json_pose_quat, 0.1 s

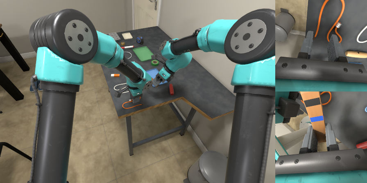R 624 -81 952, -4 55 -83, 88 -37 -29, 21. L 573 35 873, 0 0 -100, 90 44 0, 34. Camera 49 2 1500, 67 2 -74, 3 -100 0
{"right": {"position": [0.624, -0.081, 0.952], "rotation": [0.256, -0.818, -0.499, -0.133], "gripper": 0.021}, "left": {"position": [0.573, 0.035, 0.873], "rotation": [0.001, -0.531, -0.847, 0.000], "gripper": 0.034}}

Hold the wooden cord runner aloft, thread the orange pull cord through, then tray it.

{"right": {"position": [0.620, -0.086, 0.957], "rotation": [0.267, -0.842, -0.449, -0.137], "gripper": 0.001}, "left": {"position": [0.569, 0.025, 0.867], "rotation": [-0.002, -0.537, -0.844, 0.004]}}
